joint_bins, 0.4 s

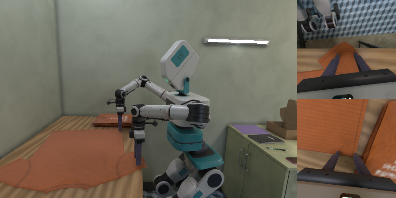R joints 125 40 -126 101 -66 75 49, 464 -218 29, 0 0 -100, 1 -100 0, 60. L joints 128 58 -124 117 -73 81 51, 396 273 28, 0 0 -100, 1 100 0, 60. Torso joints 202. Base. Camera 525 1155 518, -19 -96 -19, -98 19 3

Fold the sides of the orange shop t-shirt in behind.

119 131 134 129 120 129 133 119 124 128 126 129 124 124 131 119 129 128 128 128
